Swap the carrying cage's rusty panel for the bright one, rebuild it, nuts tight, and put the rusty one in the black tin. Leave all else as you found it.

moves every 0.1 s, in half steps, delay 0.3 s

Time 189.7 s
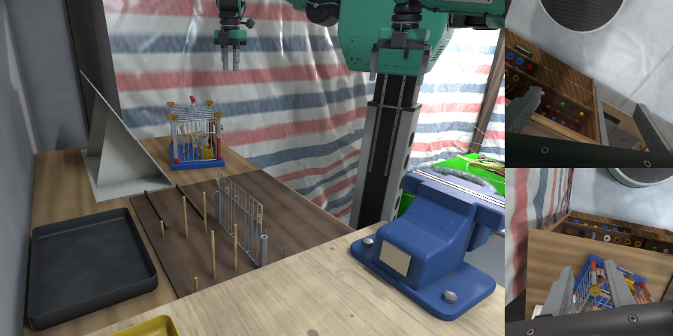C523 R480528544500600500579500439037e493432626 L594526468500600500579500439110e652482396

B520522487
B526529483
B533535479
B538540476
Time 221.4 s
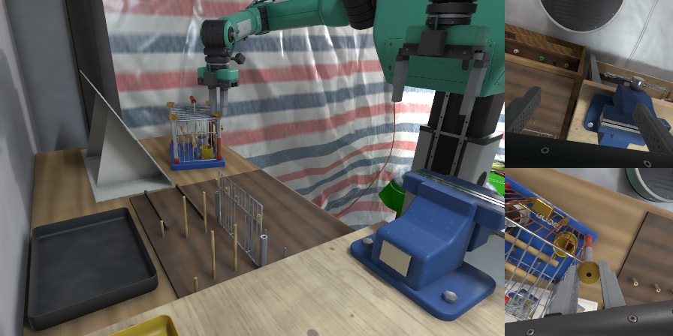C523 R475553481500600500587500450024e507485568 L578526390500600500559500420110e614482305

R502498499500550500510
R502498499500598500508e497498499
R502498499500616500500
R502498499501616502500
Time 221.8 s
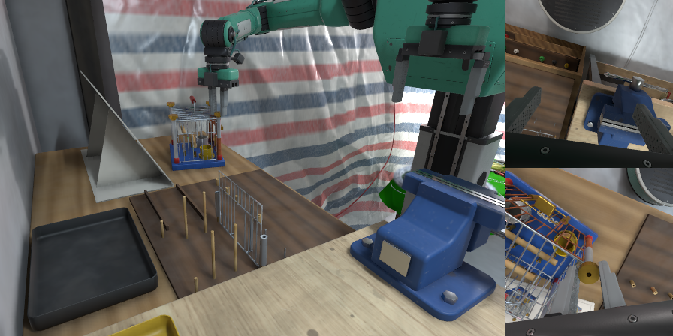C523 R475553481500600500588500452024e507485568 L578526390500600500559500420110e614482305

R504498501500614500500
R504498501500616500500
R504498501500616500500
R504498499500614500500
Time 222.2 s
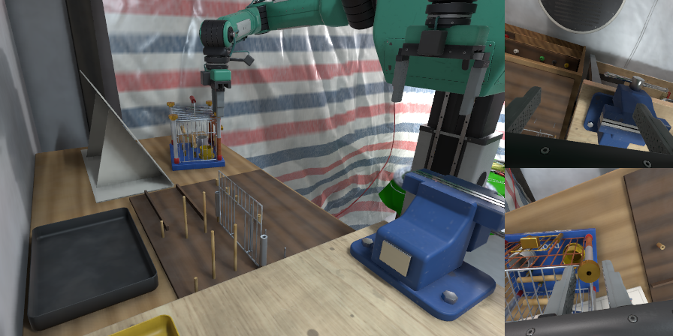C523 R475553481499600501526501404032e506485568 L578526390500600500559500420110e614482305

R502498499500616500500
R502498499501618502500
R504496499501616502500
R504496499498614501500e497496499
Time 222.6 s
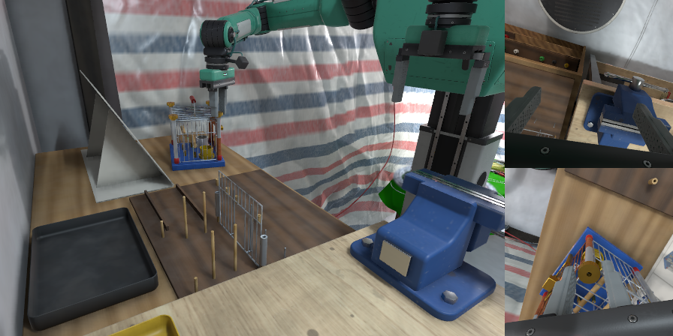C523 R475553481500600501443500418032e506485568 L578526390500600500559500420110e614482305

R503498501498616501500
R503498501500614500500
R504498499500614500500
R502498499500616500500
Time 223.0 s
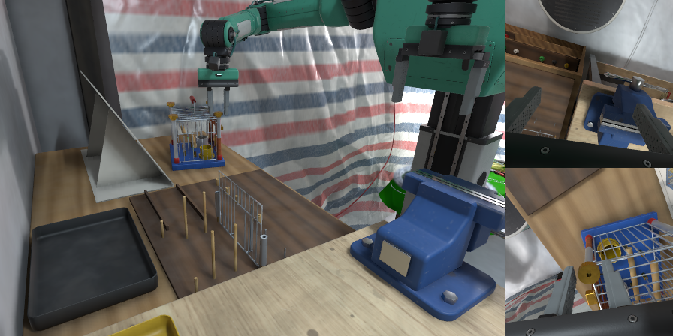C523 R475553481500600500400500493032e506485568 L578526390500600500559500420110e614482305

R502498499500618500500
R504498501501608502500
R504496501501568502500
hold
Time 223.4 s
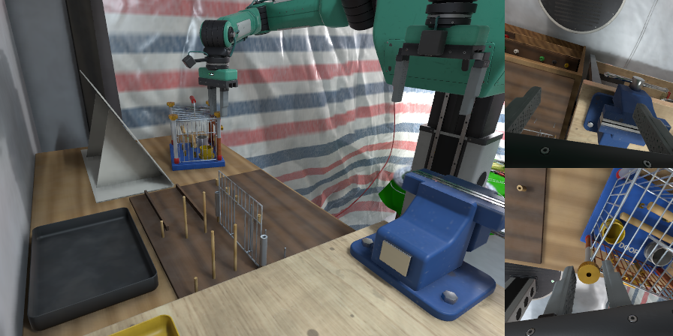C523 R475553481500600500430500571032e506485568 L578526390500600500559500420110e614482305

R502498499500504500500
hold
hold
R504498499500450500485
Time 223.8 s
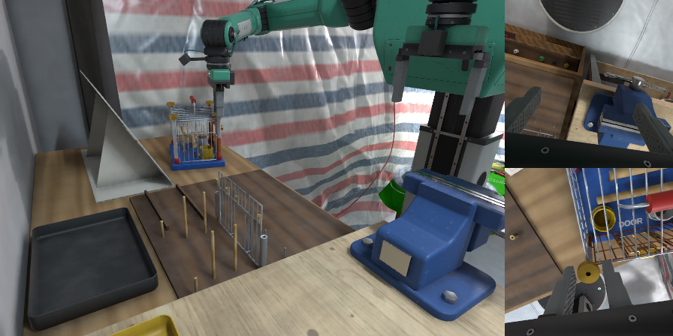C523 R475553481499600500475499597032e507485568 L578526390500600500559500420110e614482305

R504498499500402500500
R503498501500386500500
R503498501500386500500
R503498501500386500500
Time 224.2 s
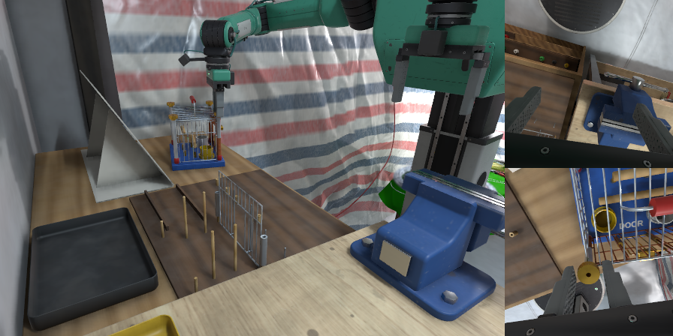C523 R475553481499600500461500592030e507485568 L578526390500600500559500420110e614482305

R503498501500384500500e497498497
R503498501500386500490
R502498499500386500500
R503498501500386500500
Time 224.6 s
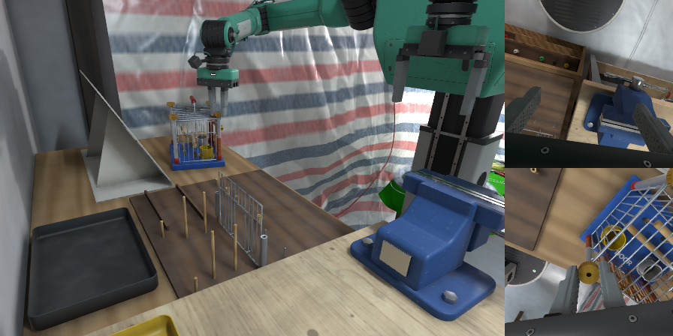C523 R475553481500600500405500530024e507485568 L578526390500600500559500420110e614482305

R503498501500384500500
R503498501501386502500
R502498499501384502500
R502498499500386500500
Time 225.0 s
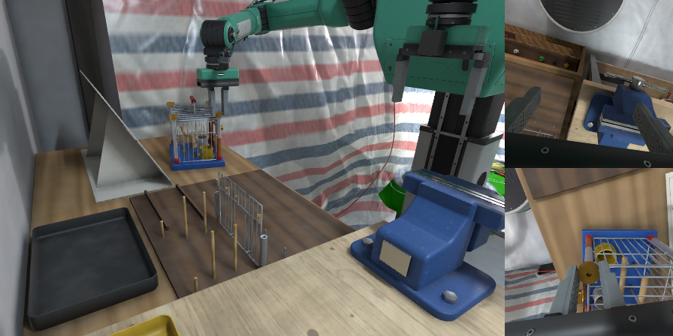C523 R475553481500600500415500447024e507485568 L578526390500600500559500420110e614482305

R502498499500384500500
R502498499500386500500
R502498499501386502500e497498497
R502498499501386502500
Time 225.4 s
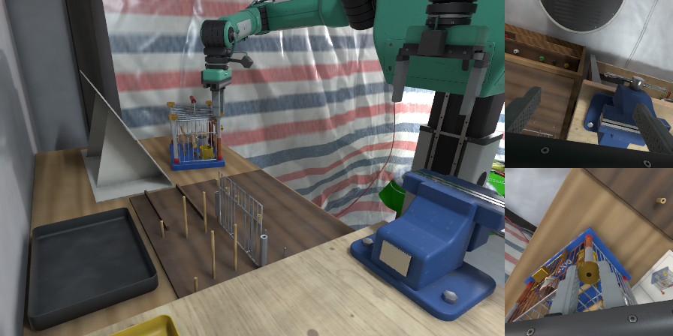C523 R475553481500600500486500401024e507485568 L578526390500600500559500420110e614482305

R502498499500394500500
R503498501500434500500
R503496501501476502500
hold
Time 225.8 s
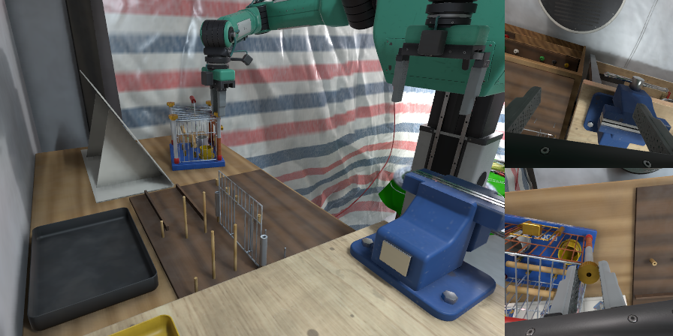C523 R475553481499600500567501426024e506484568 L578526390500600500559500420110e614482305

hold
R504498499
hold
R502496499
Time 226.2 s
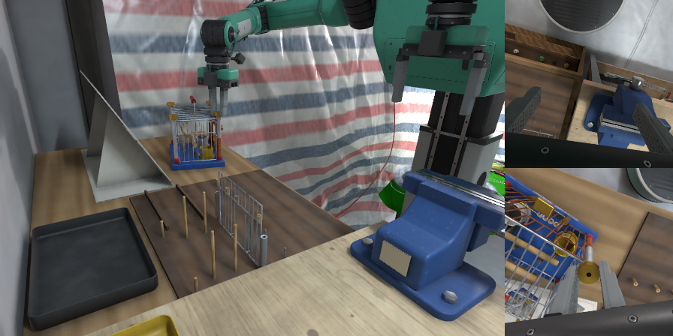C523 R475553481499600500586501449024e507484568 L578526390500600500559500420110e614482305

R502492499
R504490499
R504492501500500500500
R503496501
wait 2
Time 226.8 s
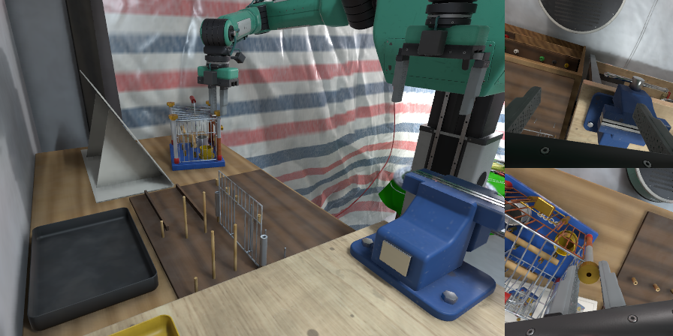C523 R475552481499600500586501449024e506484568 L578526390500600500559500420110e614482305

hold
R504480499500520500500
R504462499500542500500
R506462492500556500500
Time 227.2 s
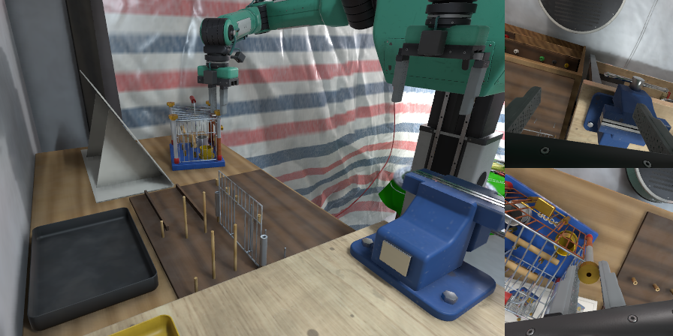C523 R475552481500600500586501449024e507484568 L578526390500600500559500420110e614482305

R511474483500568500500
R517494471500582500500
R523516458500592500500e474526467
R528538448500596500500e468534458
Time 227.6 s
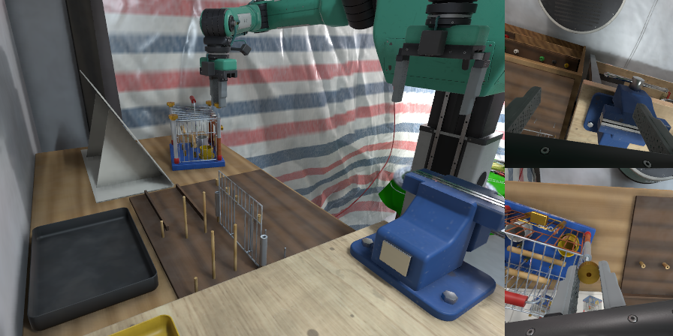C523 R476546480500600500564500423024e506483568 L578526390500600500559500420110e614482305

R532552440498600501500e468546452
R533560442498604501500e472552451
R528560448500604500500e475548454
R526560453500604500500
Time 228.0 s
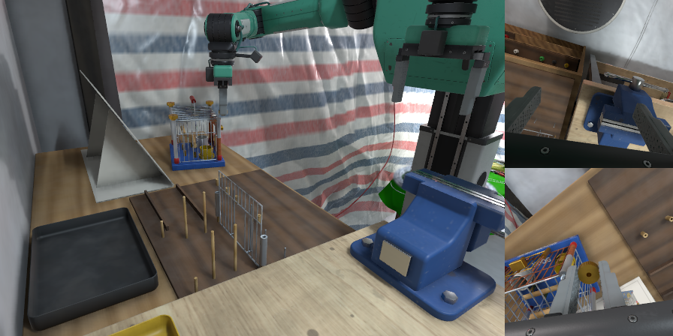C523 R480551470500600501500501400024e502488562 L578526390500600500559500420110e614482305

R525562457498602501500
R521566463498602501500
R517568471500602500500
R514568478500598500500
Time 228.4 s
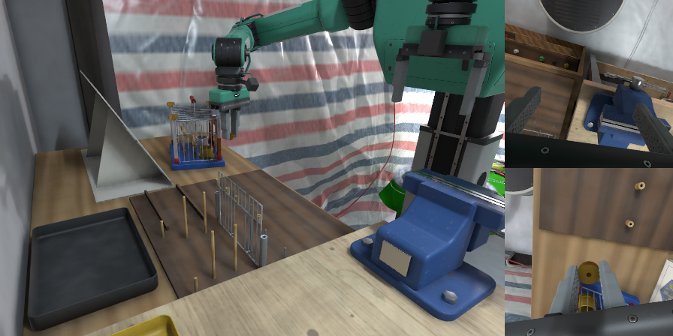C523 R486566459500600501429500429024e496499552 L578526390500600500559500420110e614482305

R511562483500590500500
R507548491498568501500
R505536496498550501500
R502524499500526500500
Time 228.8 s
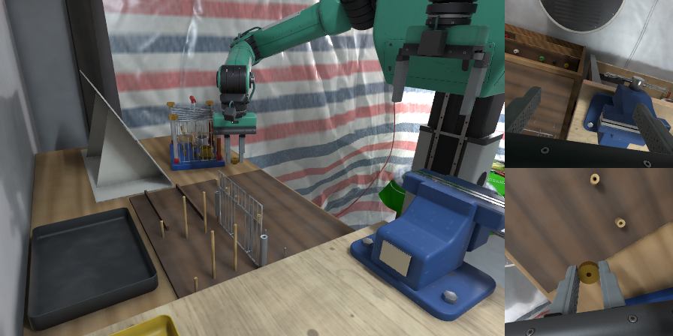C523 R489581453500600500400500496024e496511545 L578526390500600500559500420110e614482305

R502518499501508502500
R503510501501502502500
hold
R502496499
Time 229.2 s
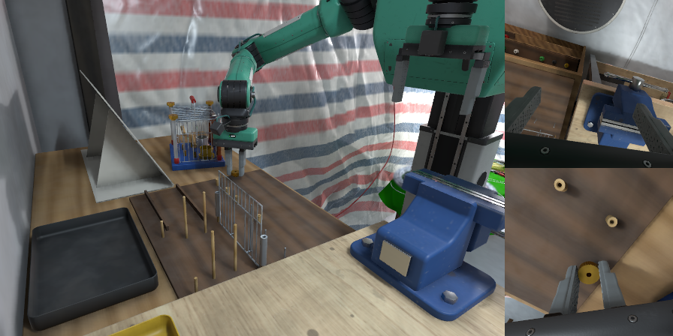C523 R489589452500600500404500527024e498516544 L578526390500600500559500420110e614482305

hold
hold
hold
R500498500
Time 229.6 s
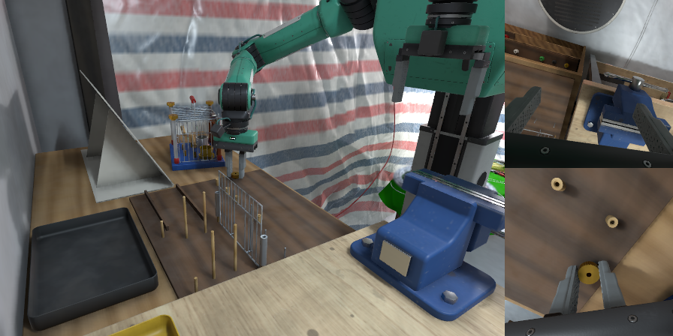C523 R489590452500600500404500528024e498517543 L578526390500600500559500420110e614482305

hold
hold
hold
R502498499500500500510
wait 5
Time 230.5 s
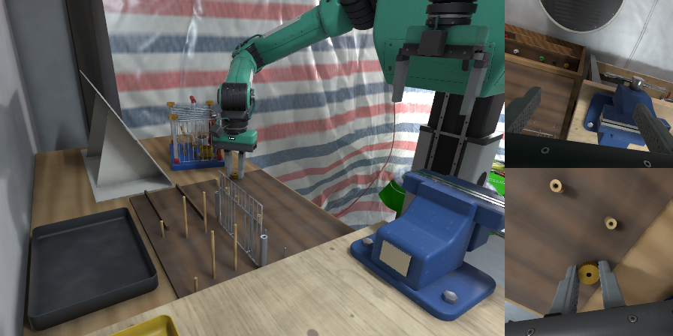C523 R489590452500600500404500528024e498517543 L578526390500600500559500420110e614482305

hold
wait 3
R501480502500522500500
R495460504500546500500
R482442509500572500500
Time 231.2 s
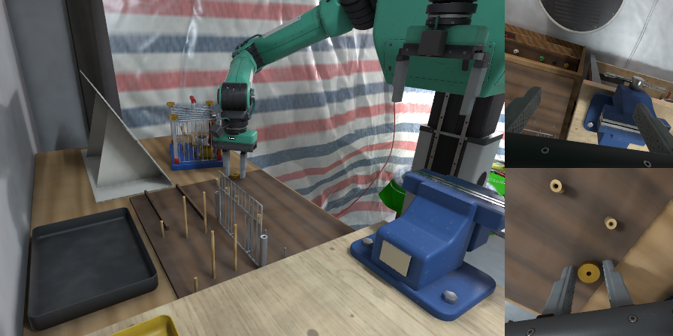C523 R489590452500600500404500528034e498517543 L578526390500600500559500420110e614482305

R469432515500590500503
R460430518500600500500
R451432524502604499500
R444434526502604499500e495474510
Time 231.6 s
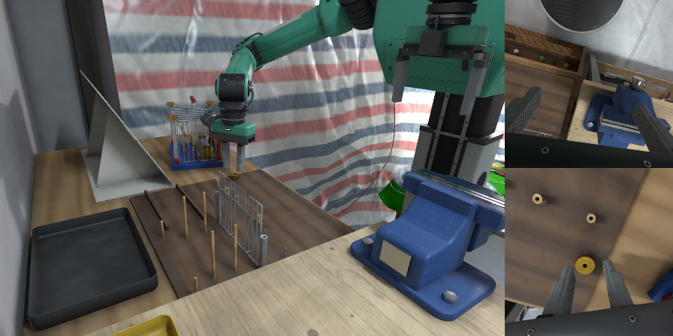C523 R487582453500600500418500557034e498515545 L578526390500600500559500420110e614482305

R442436527500604500500e495472510
R438436528500606500500
R438436528500606500500
R436436529503606501500
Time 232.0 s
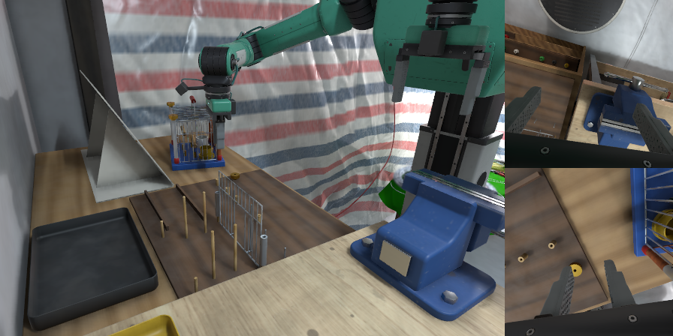C523 R476567458500600500482500598037e498509549 L578526390500600500559500420110e614482305

R436436529503606501500
R439438526500604500500
R439440526500604500500
R447454525501600502500
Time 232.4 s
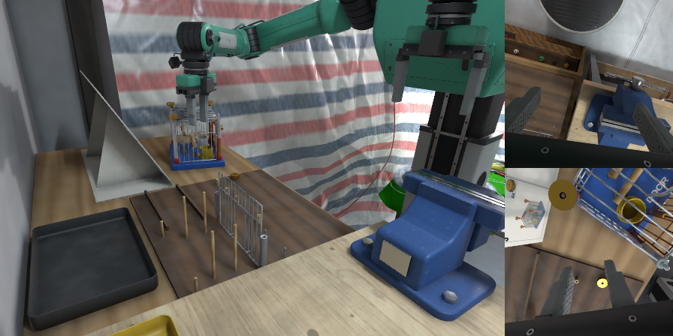C523 R461553465500600500559500581037e497505551 L578526390500600500559500420110e614482305

R456468520501594502500
R471490514500576500500
R487504507501550502500
R497506503501526502500
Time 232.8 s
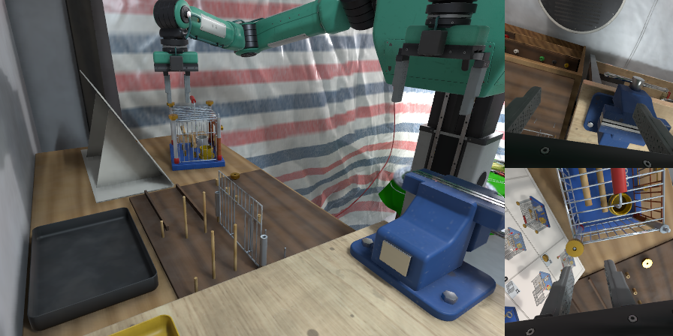C523 R448542471500600500599500516037e495503549 L578526390500600500559500420110e614482305

hold
hold
R504498499
hold
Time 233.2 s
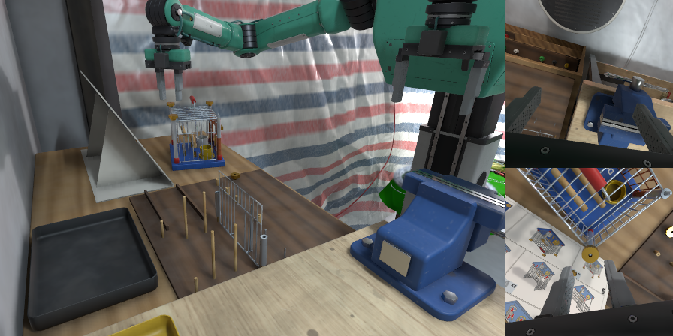C523 R443541473500600500597500474037e495503548 L578526390500600500559500420110e614482305

hold
R504514499500502500500
R506532500
R506542500500502500500
R504542501500504500500
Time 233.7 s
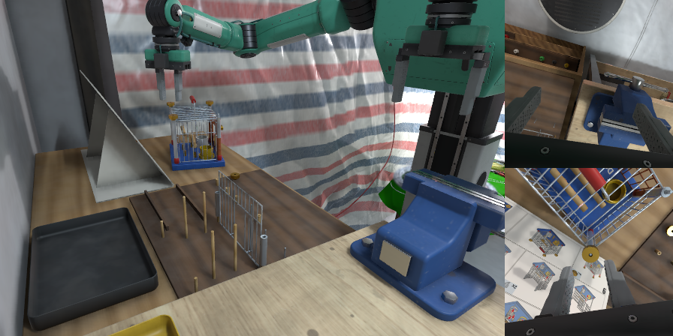C523 R443542473499600500597501474037e495503548 L578526390500600500559500420110e614482305

R504538499
R504530499500502500500
R504516501
hold
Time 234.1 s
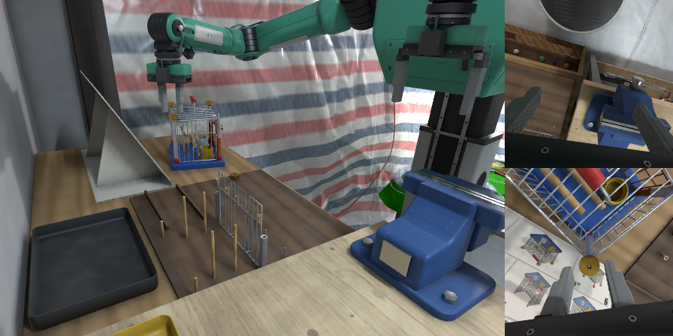C523 R444551473500600501596500472037e496506549 L578526390500600500559500420110e614482305

hold
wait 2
R504498499500452500480
R504498499500402500500
R502496499500382500500
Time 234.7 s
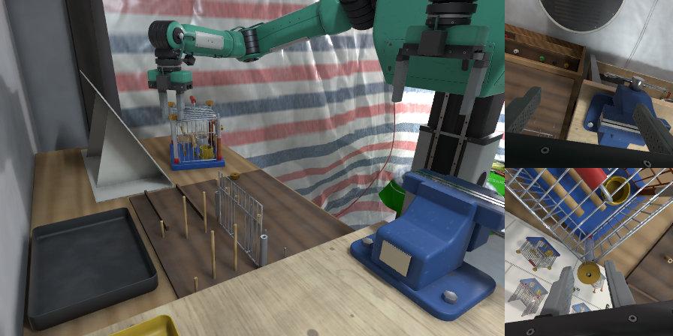C523 R444555473500600501596500471037e497507549 L578526390500600500559500420110e614482305

R502496499500382500500
R502496499500382500500
R502496499500380500490
R502496499500382500500
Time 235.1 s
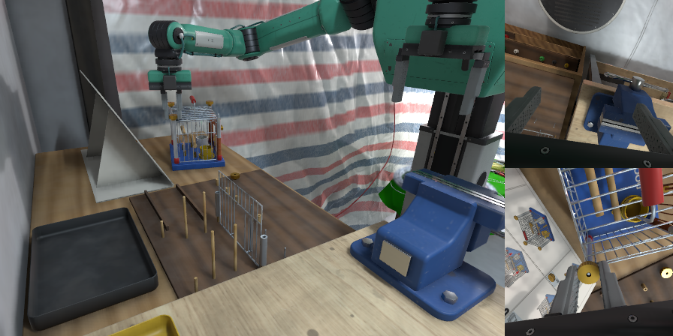C523 R444555473500600501596500529024e496506549 L578526390500600500559500420110e614482305

R502496499500384500500
R502496499500382500500
R502496499500380500500
R501498497500382500500
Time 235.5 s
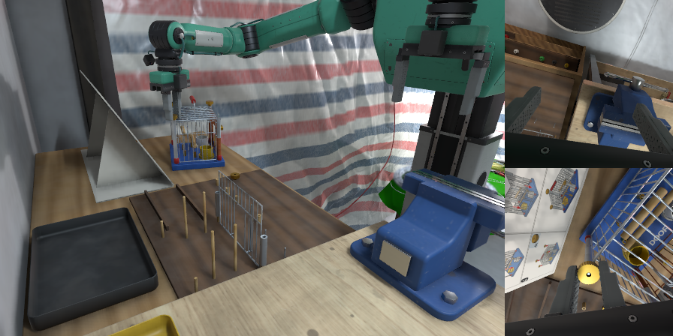C523 R444555473500600501538499593024e496504550 L578526390500600500559500420110e614482305

R501498497500382500500
R501498497500384500500
R503498497500382500500
R503498497500382500500
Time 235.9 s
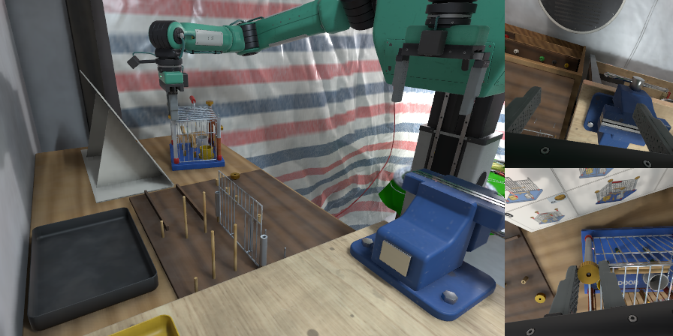C523 R444555473500600501450499587024e496502550 L578526390500600500559500420110e614482305

R503498497500380500500
R503498497499382498500
R503498497499384498500
R505498496499382498500
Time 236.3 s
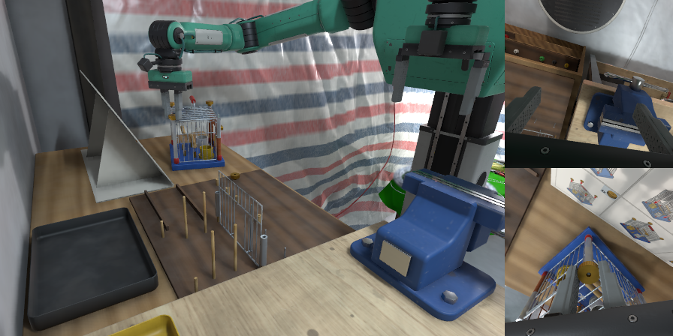C523 R444555473500600501401500517024e495500550 L578526390500600500559500420110e614482305

R505498496499382498500
R505498496499380498500
R506498498500382500500
R506498498500382500500
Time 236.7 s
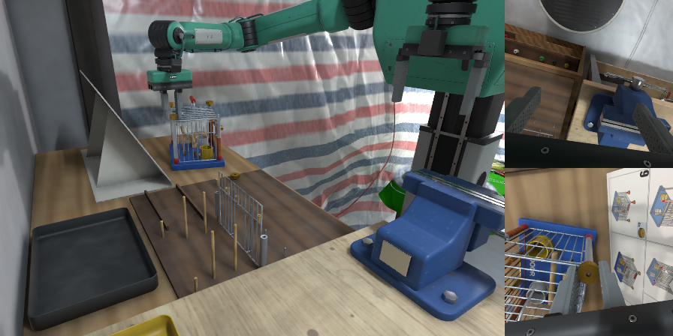C523 R444555473500600501425500434024e495499550 L578526390500600500559500420110e614482305

R506498498500384500500
R506498498500382500500
R506498498500390500500e494490494
R504498501500432500500
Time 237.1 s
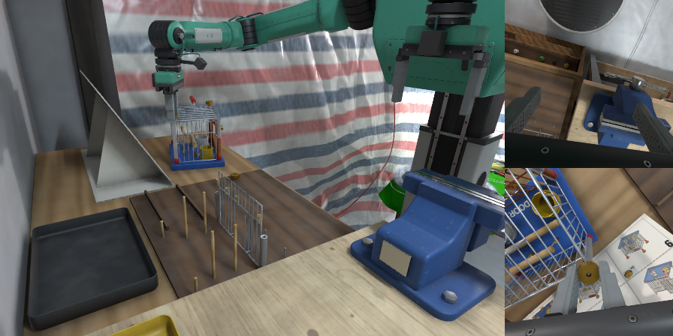C523 R444555473500600500505500400024e495498551 L578526390500600500559500420110e614482305

R504498501500476500500
hold
hold
R504498501502550499510
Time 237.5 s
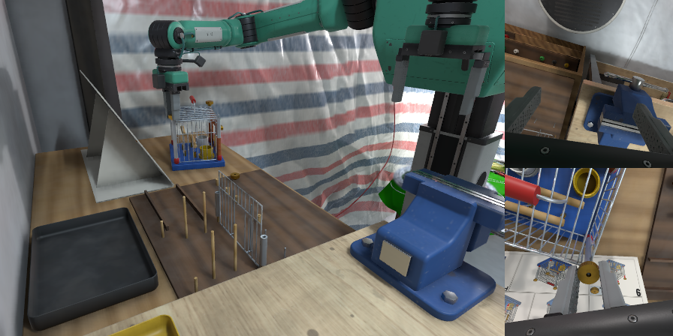C523 R444555472500600500571500429024e495496551 L578526390500600500559500420110e614482305

R504498501500600500508
R504496499500616500500
R502496499500616500500
R502498499500620500500
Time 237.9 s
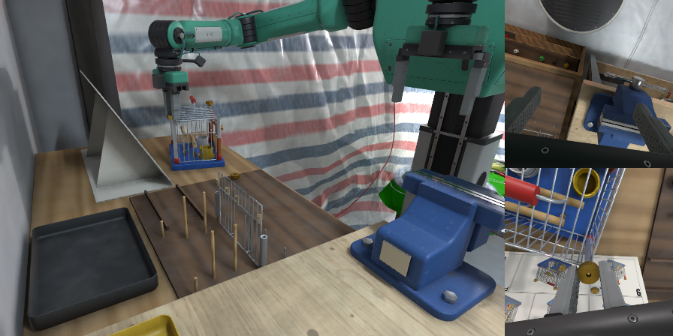C523 R444555472500600501561501421032e495496551 L578526390500600500559500420110e614482305

R504498501500618500500
R504498499500616500500
R502496499500618500500
R502498499501618502500
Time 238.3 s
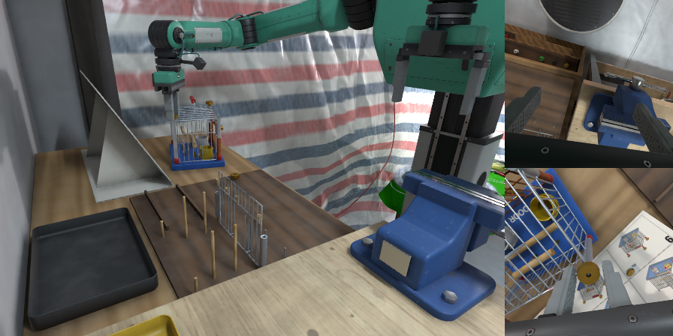C523 R444555472500600501476501403032e495498551 L578526390500600500559500420110e614482305

R504498499501618502500
R504498499500618500500
R503496501500618500500
R503496501501616502500
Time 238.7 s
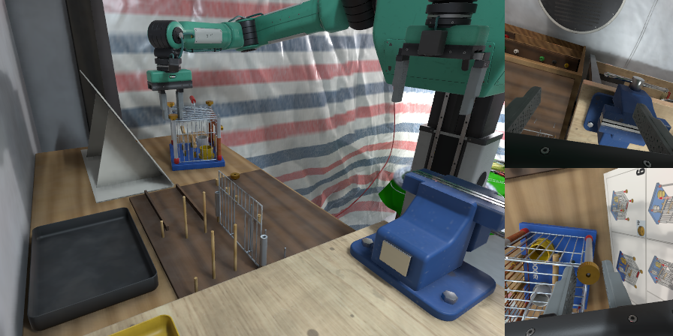C523 R444555472500600501410501457032e495499550 L578526390500600500559500420110e614482305

R504498501501618502500
R504498499500616500500
R502498499500620500500
R502498499501618502500
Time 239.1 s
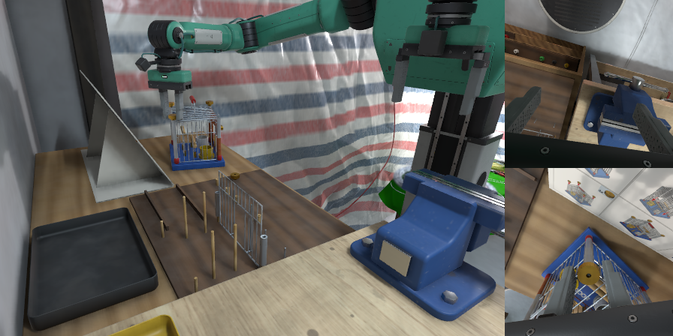C523 R444555473500600501410500544032e495501550 L578526390500600500559500420110e614482305

R502496499501618502500
R504496499500618500500
R504498501500618500500e498504494
R503498501500616500500
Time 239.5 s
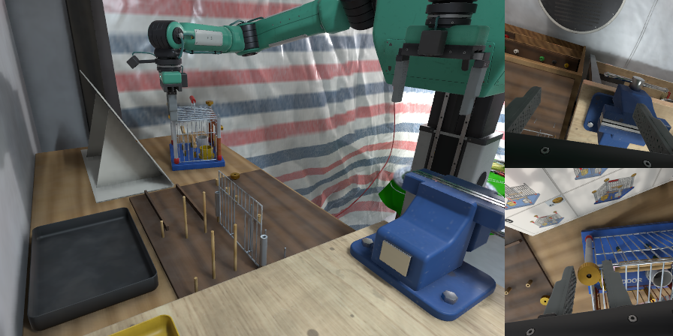C523 R444555472500600500477500597032e496502550 L578526390500600500559500420110e614482305

R502496499500618500500
R504498499500618500500
R504498499500618500500
R502498499500618500500
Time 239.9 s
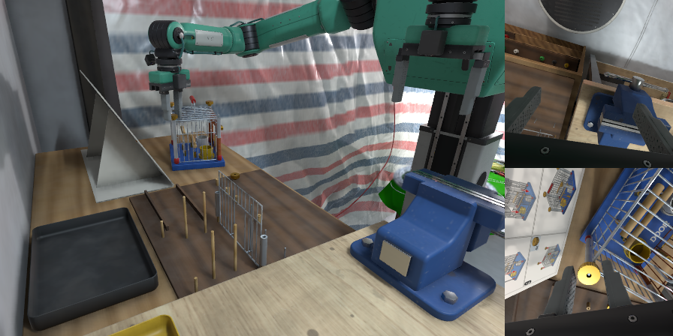C523 R444554473500600500562500579032e496503550 L578526390500600500559500420110e614482305

R502496499500610500500
R504498501502568499500
hold
hold
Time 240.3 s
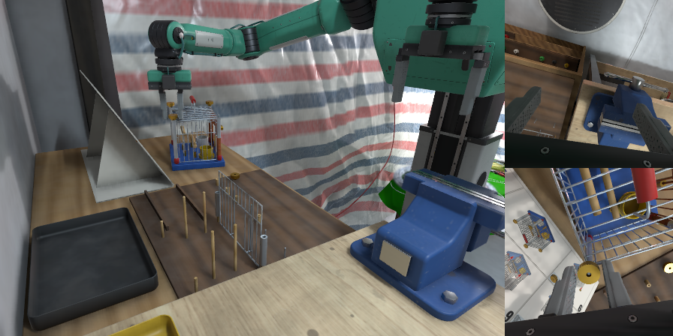C523 R444555472500600500600500501032e497506549 L578526390500600500559500420110e614482305

R502496499
R502496499500492500485
R502498499500452500500
R504498499500406500500
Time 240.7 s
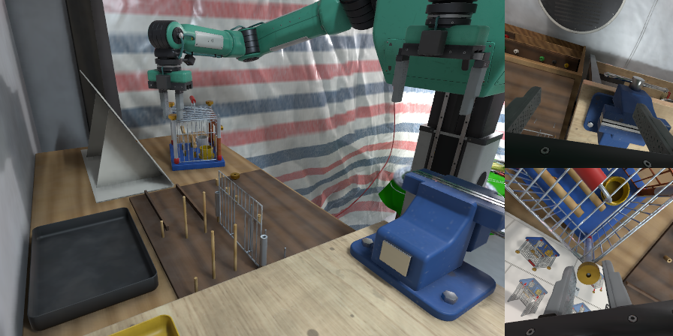C523 R444555472501600501596500471032e497507549 L578526390500600500559500420110e614482305

R504498501498386501500
R503498501498384501500
R503498501500384500500
R502498499501382502490
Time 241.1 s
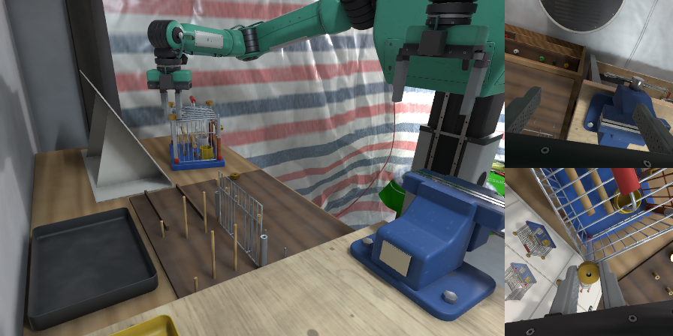C523 R444554472501600501600499508024e496506549 L578526390500600500559500420110e614482305

R502498499500382500500
R502498499500382500500
R502498499500382500500
R502498499500382500500
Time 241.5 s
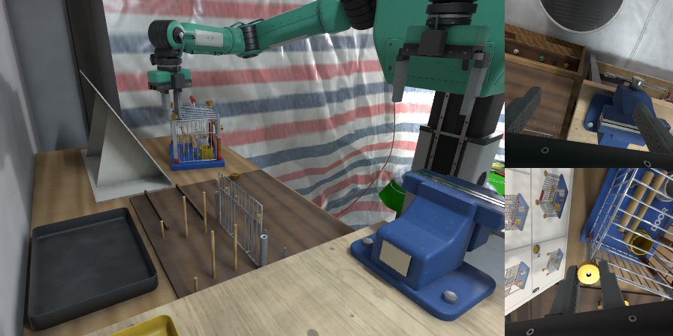C523 R444554472500600500557499582024e496504550 L578526390500600500559500420110e614482305

R502498499500382500500
R502498499498382501500
R502498499498382501500
R504498499500384500500
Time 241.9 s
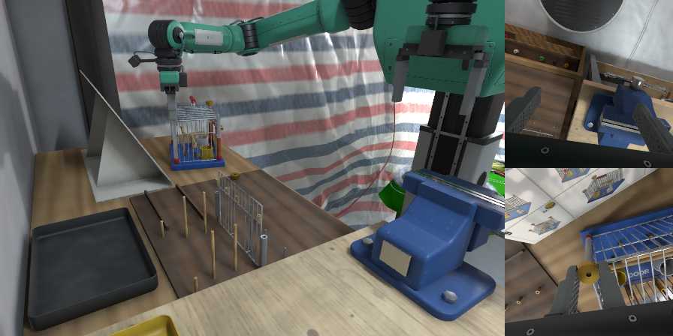C523 R444554473501600501471499596023e496502550 L578526390500600500559500420110e614482305

R503498497500382500500
R503498497500382500500
R503498497500382500500
R504498499499382498500
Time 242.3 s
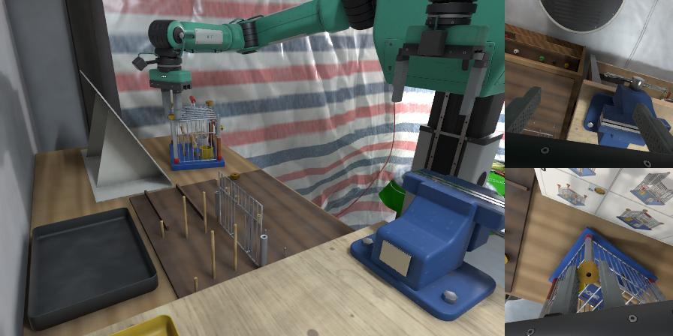C523 R444554473500600501407500538023e495500550 L578526390500600500559500420110e614482305

R504498499499380498500
R504498499499384498500
R506498498500384500500
R506498498500382500500
